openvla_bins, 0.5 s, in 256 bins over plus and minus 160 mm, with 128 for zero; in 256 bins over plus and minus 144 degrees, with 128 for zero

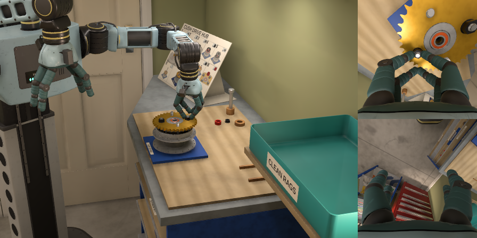R -278 -54 1123, 0 91 41, 72 -28 63, 112, tips 19 -66 131, 19 66 131, -19 66 131, -19 -66 131. L 37 -20 1626, 2 88 47, -95 -12 28, 10, tips 20 14 129, 19 -12 130, -19 -4 128, -19 5 127. Base. Camera 785, 0 -91 -41

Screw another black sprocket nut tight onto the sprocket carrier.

128 128 128 128 128 128 255 128 128 128 128 128 128 128 128 128 128 128 128 129 128 127 128 133 130 0 128 128 128 128 128 128 128 128 128 128 128 128 128 128 128
